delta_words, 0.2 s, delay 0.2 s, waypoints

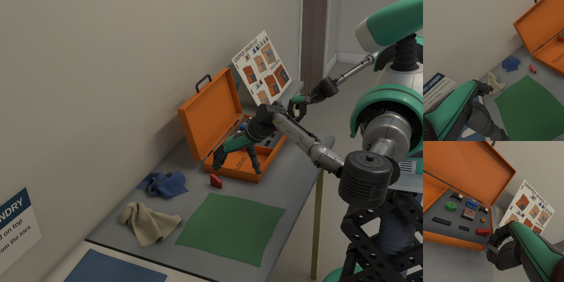R 284 944 1723, -12 99 12, -69 -17 70, 7, tips 15 36 124, 25 57 125, 6 58 125, -10 41 57, -22 41 51. L 30 776 1147, 0 100 0, 90 0 -43, 96, tips 15 12 123, 21 -106 124, 4 -106 125, -13 -107 122, -28 -104 102. Base. Camera 1838, -3 51 86, 100 6 0

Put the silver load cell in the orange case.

R left 56 up 10 near 17 tipnear 1 ccw 13 tipright 2 close 7t502514495i498494498m500495498r500501499l501499501 L left 1 near 1 B500500500
